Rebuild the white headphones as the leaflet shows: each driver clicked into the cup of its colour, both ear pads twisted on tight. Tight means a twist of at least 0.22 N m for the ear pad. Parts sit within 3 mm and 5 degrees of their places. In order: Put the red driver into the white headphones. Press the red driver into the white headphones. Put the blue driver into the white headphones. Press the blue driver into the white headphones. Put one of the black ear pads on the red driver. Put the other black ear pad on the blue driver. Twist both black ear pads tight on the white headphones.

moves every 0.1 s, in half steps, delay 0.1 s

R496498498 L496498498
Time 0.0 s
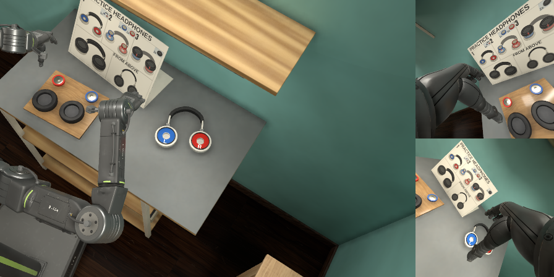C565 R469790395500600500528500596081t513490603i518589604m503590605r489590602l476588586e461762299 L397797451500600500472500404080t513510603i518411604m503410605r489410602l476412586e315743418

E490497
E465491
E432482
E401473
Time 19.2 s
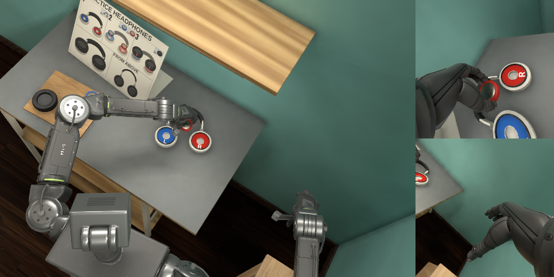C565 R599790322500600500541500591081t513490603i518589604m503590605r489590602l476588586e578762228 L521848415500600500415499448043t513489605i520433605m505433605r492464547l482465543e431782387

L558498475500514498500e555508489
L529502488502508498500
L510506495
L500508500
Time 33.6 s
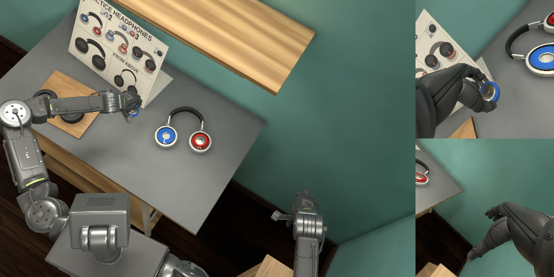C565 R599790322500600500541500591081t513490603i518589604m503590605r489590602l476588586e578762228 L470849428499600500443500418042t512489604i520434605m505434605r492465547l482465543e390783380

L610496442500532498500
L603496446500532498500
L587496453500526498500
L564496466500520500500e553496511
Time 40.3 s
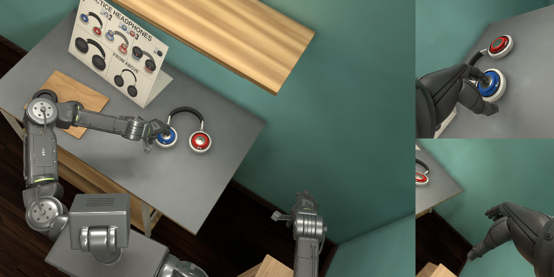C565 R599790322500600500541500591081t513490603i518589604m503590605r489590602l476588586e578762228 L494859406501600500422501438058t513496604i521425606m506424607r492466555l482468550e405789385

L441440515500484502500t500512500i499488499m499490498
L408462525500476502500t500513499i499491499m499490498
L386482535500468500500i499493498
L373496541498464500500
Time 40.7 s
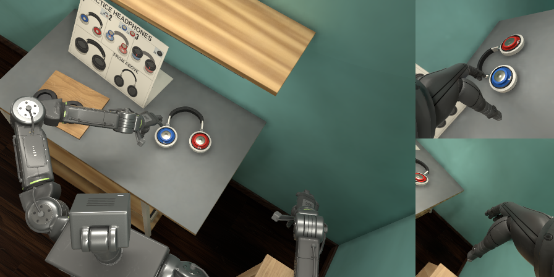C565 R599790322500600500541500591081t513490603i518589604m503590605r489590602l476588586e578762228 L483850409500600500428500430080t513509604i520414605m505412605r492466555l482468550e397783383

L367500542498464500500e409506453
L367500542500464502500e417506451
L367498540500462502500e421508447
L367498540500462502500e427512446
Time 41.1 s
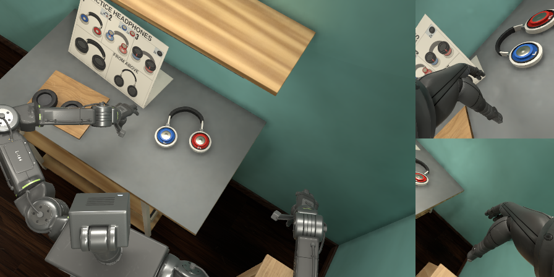C565 R599790322500600500541500591081t513490603i518589604m503590605r489590602l476588586e578762228 L461849417500600500445500416080t513511603i520411604m505410605r492466555l482468550e380784375

L367500542500462502500e431512444
L367500542500462500500
L367500542500462500500
L367500542500462502500
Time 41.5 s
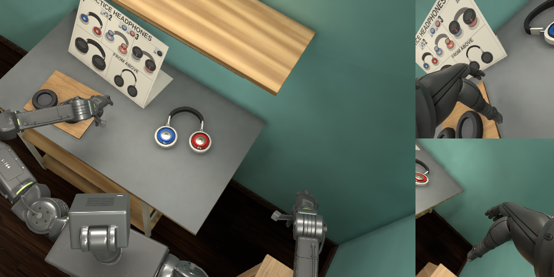C565 R599790322500600500541500591081t513490603i518589604m503590605r489590602l476588586e578762228 L438849424501600499465500406080t513511603i520411604m505410605r492466555l482468550e368786365

L367498542500462502500
L367498540502462502500
L367498540502462502500
L367500540502464502500
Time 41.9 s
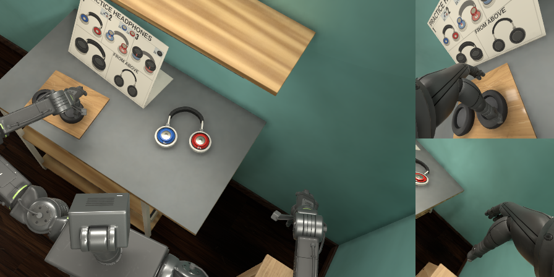C565 R598790322500600500541500591081t513490603i518589604m503590605r489590602l476588586e578762228 L415849432500600499488500401080t513511603i520411604m505410605r492466555l482468550e360789356

L369498542500464502500
L373498541500464500500
L382498537500466500500
L404498528502472502500
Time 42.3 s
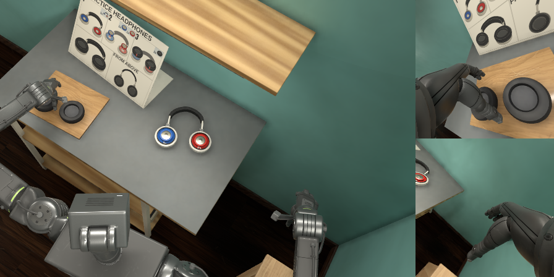C565 R598790322500600500541500591081t513490603i518589604m503590605r489590602l476588586e578762228 L393849439501600499509499400080t513511603i520411604m505410605r492466555l482468550e357791352

L433500520502480502500
L463502512
L486506505
L496508500
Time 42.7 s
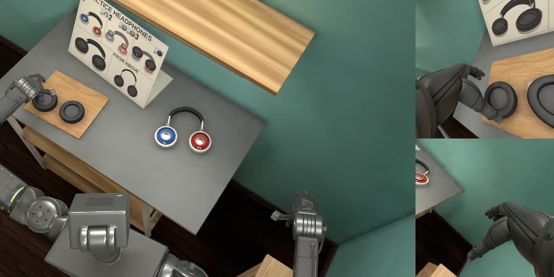C565 R598790322500600500541500591081t513490603i518589604m503590605r489590602l476588586e578762228 L381850442500600499520499402080t513511603i520411604m505410605r492466555l482468550e357791351

L500506498
L500504498
hold
hold
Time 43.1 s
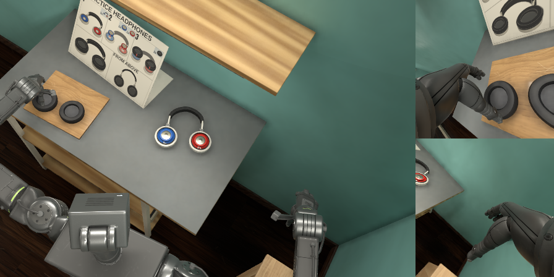C565 R598790322500600500541500591081t513490603i518589604m503590605r489590602l476588586e578762228 L381851443500600500520500402080t513511603i520411604m505410605r492466555l482468550e357791351

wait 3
L502498498
hold
L502498496
hold
hold
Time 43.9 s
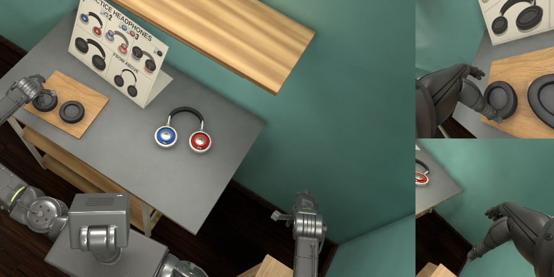C565 R598790322500600500541500591081t513490603i518589604m503590605r489590602l476588586e578762228 L381851443500600500520500402080t513511603i520411604m505410605r492466555l482468550e357791351

L500498498
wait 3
Lt500502499i500496499m500499500r500500501
Lt500509496i499489495m500493497r499499512l500500504
Lt499515491i499484489m499486491r497480535l499494525
Lt498516488i498485489m499484489r495445538l495465537
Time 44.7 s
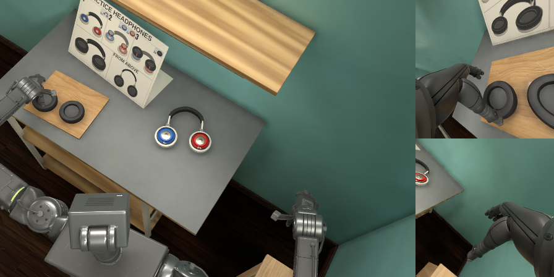C565 R598790322500600500541500591081t513490603i518589604m503590605r489590602l476588586e578762228 L381851442500600500520500402080t513516601i519403601m505406603r491466564l482468554e357791351

Lt500511491i499489491m499490492r498426516l491434518
Lt501506494m499492494l491438496
Lr502475490l497465485
Li500500499r501493496l501488490
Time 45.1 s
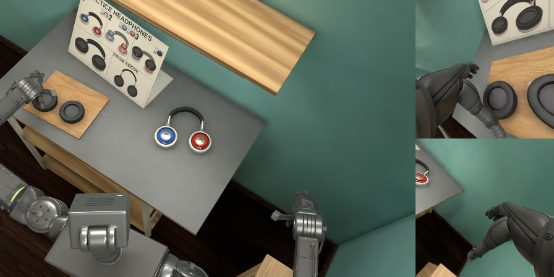C565 R598790322500600500541500591081t513490603i518589604m503590605r489590602l476588586e578762228 L381851442500600500520500402080t512530590i518390591m504391593r489393590l473403578e357791351

Lt500498502i500506504m500504503r501502502l504501501
L500504498t500496504i500507505m500506504r500504504l503503503
L500512498t500496504m500506504r500504504
L500524500t500496503i500504503m500505503r500504504
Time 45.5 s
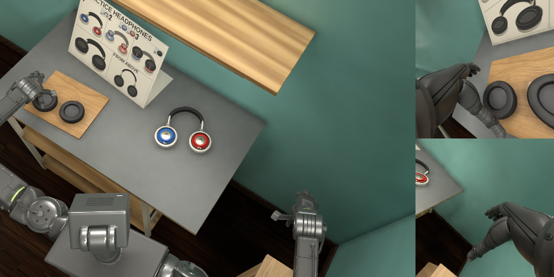C565 R598790322500600500541500591081t513490603i518589604m503590605r489590602l476588586e578762228 L381851442500600500520500402080t513528592i518396594m503394595r489393591l476401576e357791351

L498534500t500497502m500503503r500504503
L498546500t500498502
L500552498t500498501m500499500e509500517
L500550498t500497501i500503501m500502500e509500517
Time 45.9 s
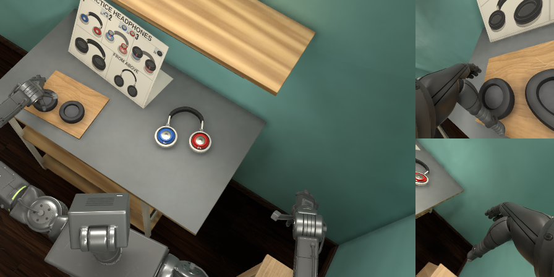C565 R598790322500600500541500591081t513490603i518589604m503590605r489590602l476588586e578762228 L381858443500600500520500402080t513525595i518398596m503398598r489398595l476401577e358792353

L500544498500498500500t500499500i500501500m500501500e509500517
L498530498i500501501m500502501e509502513
L500518498t500495503i500502502m500502501
L500508498t500490505i500506503m500504501
